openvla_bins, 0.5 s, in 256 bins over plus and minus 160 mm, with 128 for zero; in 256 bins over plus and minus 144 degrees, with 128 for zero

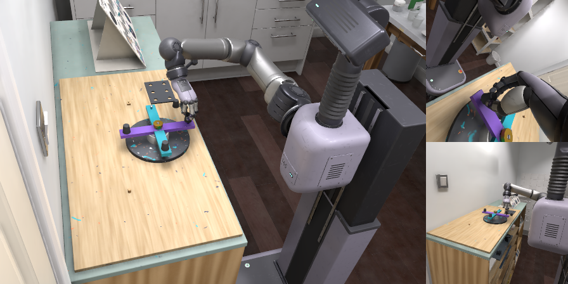R -77 -85 1265, -9 76 64, 54 58 -61, 12, tips 12 27 104, 20 52 105, 6 52 105, -8 36 47. Base. Camera 898, 9 -73 -67

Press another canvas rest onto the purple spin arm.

127 139 137 128 128 128 1 128 128 128 128 128 128 128 128 128 128 128 127 128 128 128
